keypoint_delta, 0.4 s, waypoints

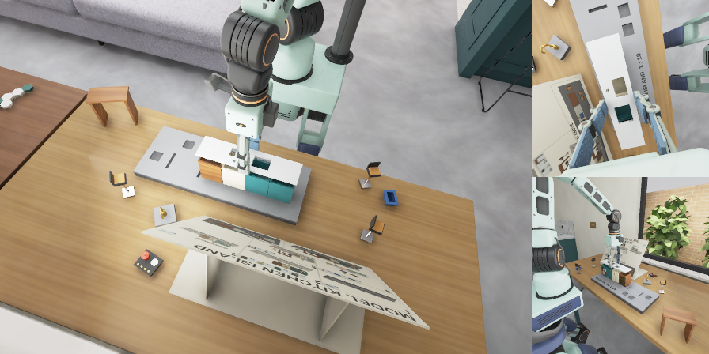R -7 531 386, 0 100 0, 29 0 96, 57. Base. Camera 679, 5 85 53, 100 -6 0

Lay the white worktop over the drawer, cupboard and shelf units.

R499509499500499506497499495 B500500500
